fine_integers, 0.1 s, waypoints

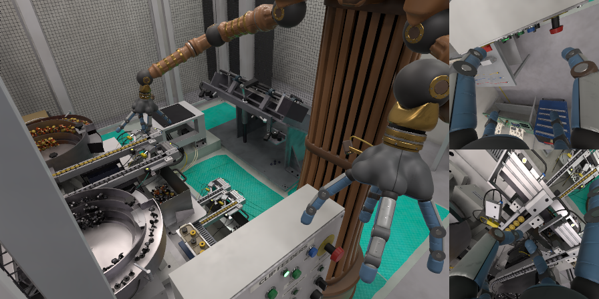R 534 -812 413, 21 -3 -98, 9 100 -2, 13, tips 0 -16 179, 146 0 157, 0 16 179, -146 0 157. L 671 412 762, 39 10 -92, -85 -35 -40, 195, tips 0 110 179, 110 0 179, 0 -110 179, -110 0 179. Base. Camera 1075 503 1220, -52 -62 -58, -75 67 -5
53415,-81158,41331,1272,29303,-385,1276,0,-1639,17909,14591,1,15731,7,1597,17884,-14627,2,15738,67137,41221,76220,-23279,15730,-3927,19540,0,10977,17882,10981,2,17880,0,-10985,17878,-10983,1,17879,0,0,0

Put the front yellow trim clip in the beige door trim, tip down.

53747,-82235,39442,1199,29164,-183,1283,0,-1692,17927,14586,2,15751,8,1676,17894,-14580,3,15778,67217,41251,76175,-23277,15721,-3946,19540,0,10979,17881,10987,2,17877,0,-10987,17877,-10987,1,17877,2,-25,2
